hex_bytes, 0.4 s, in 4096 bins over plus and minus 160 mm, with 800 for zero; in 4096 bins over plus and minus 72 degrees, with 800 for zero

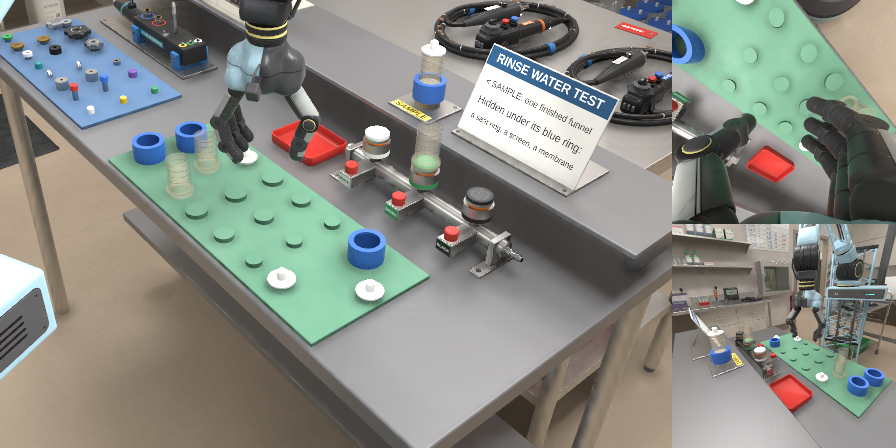R -87 645 1052, -2 100 1, -98 -2 18, 65, tips 0 -50 176, 30 37 178, 0 38 178, -30 38 178. Camera 1626, 2 60 80, 100 -4 0

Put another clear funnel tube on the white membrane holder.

7C0CA2869801804820A5B80083A7F48007DD7F38007D47F38007D47F3
